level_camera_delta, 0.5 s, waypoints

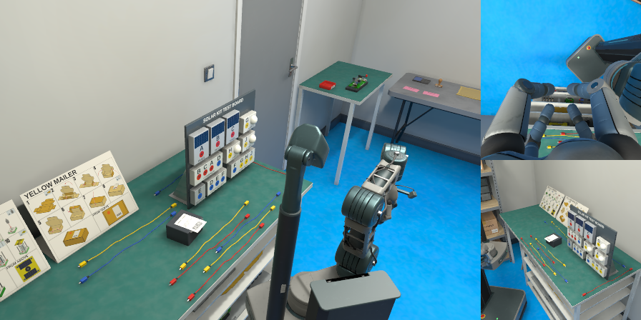R 537 941 1144, 0 100 0, -97 0 -23, 40, tips 0 -28 158, 29 0 158, 0 31 158, -31 0 158. Base. Camera 1214, 2 53 85, 100 -4 0

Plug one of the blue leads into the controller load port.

R500500500500500500499t500500500i500500500m500500500r500500500 B581513684
